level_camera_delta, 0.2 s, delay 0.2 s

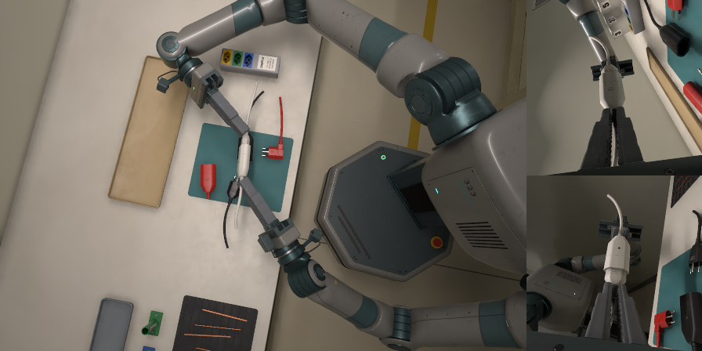R -53 923 246, 65 7 -75, -24 96 -12, 8. L -45 908 112, -55 -5 83, -27 96 -12, 8. Camera 1074, 0 99 14, 100 0 0

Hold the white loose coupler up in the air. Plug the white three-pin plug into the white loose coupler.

R502503518499503500492 L502502514499503499492
